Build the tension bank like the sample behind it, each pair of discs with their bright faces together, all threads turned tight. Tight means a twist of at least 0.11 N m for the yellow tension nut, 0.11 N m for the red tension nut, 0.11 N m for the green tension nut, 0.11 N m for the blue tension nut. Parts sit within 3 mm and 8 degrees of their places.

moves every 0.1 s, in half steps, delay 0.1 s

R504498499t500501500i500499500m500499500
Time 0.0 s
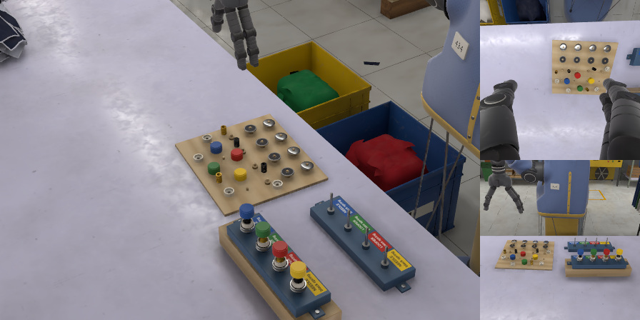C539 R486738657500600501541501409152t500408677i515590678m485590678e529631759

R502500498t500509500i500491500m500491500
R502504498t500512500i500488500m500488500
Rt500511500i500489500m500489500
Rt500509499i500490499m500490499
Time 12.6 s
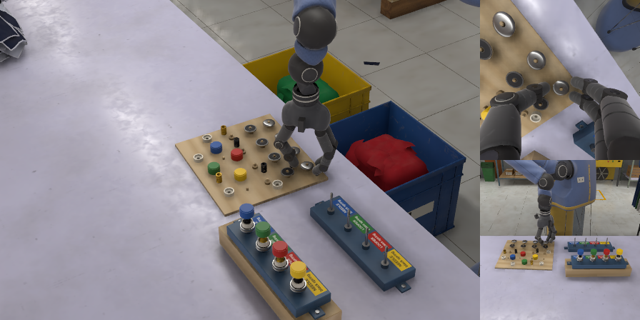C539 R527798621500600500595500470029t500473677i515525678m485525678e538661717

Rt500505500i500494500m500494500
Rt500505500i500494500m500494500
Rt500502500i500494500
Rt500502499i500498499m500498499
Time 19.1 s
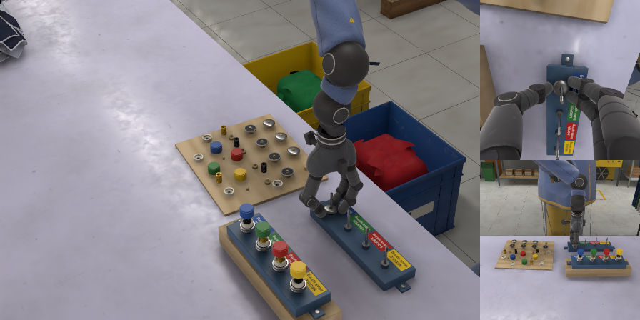C539 R538795576500600500587499549027t500474676i515524678m485523678e534650670

Rt500496500
Ri500503500
R504488501
R504464501
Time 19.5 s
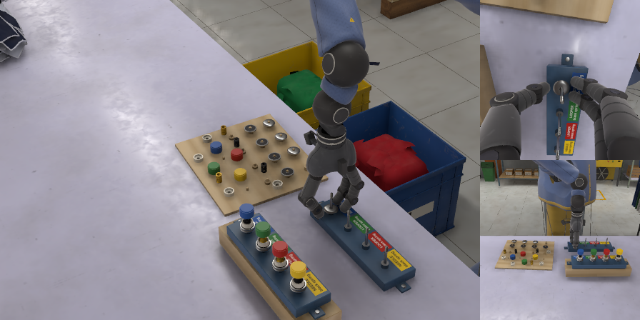C539 R538794576501600500587499549036t500470676i515529678m485528678e534650671

R504436501500502502500
R502416502500508502500
R500416512500516500500
R491438545500524498500
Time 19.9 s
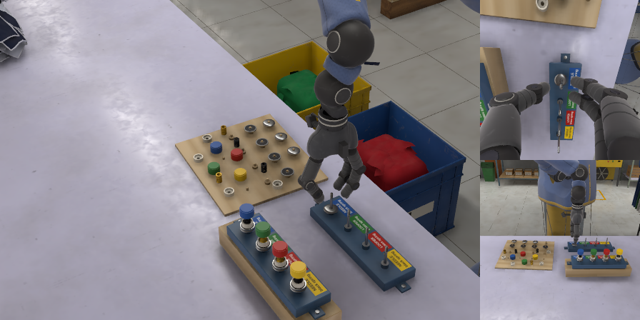C539 R537777578500600499591500542036t500470676i515529678m485528678e538644677

R481462576502528498500
R475478593502532500500
R475488597502534500500e519504589
R476496599502534500500e545464570
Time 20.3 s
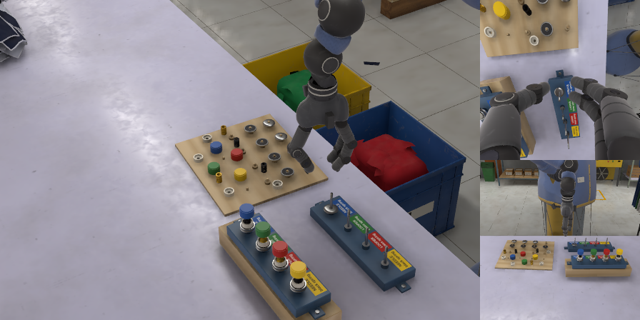C539 R532774595500600499597500522036t500470676i515529678m485528678e540646698

R476496603502538500500e566436558
R474496611502542500500e557456570
R470502619502544500500e540494587
R468512622502544500500e531514590
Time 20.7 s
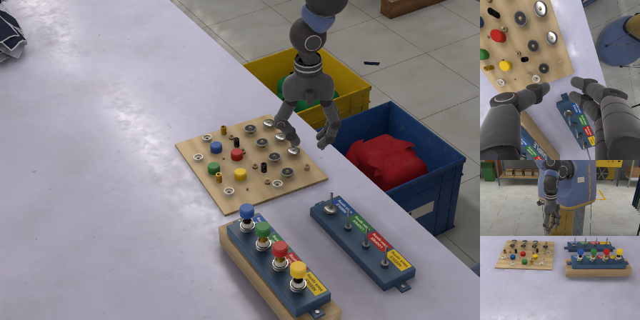C539 R526773617500600499600500493036t500470676i515529678m485528678e552638714

R471530606502542500500e521522571
R478546579502534500500
R489552547502524500500
R498548520502514500500
